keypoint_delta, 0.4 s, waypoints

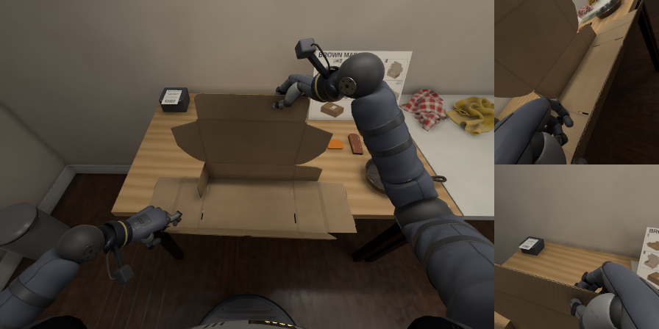R 73 341 452, -57 82 3, 4 -1 100, 0, tips 18 52 117, 21 64 125, 5 63 124, -13 63 122, -27 63 110. L -229 603 221, 8 99 11, -66 14 -73, 29, tips 16 -16 107, 16 -78 108, 6 -44 75, -10 -40 66, -21 -39 59. Base. Head 0 52. Camera 1463, 0 79 62, 100 0 0

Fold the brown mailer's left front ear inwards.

R500504502500500497500500497t501523484i499483494m500485492r500496499l500498500 L503532531498501497507499501t500500500i500500500m500500500r500500500l500500500 B500500500 E499500
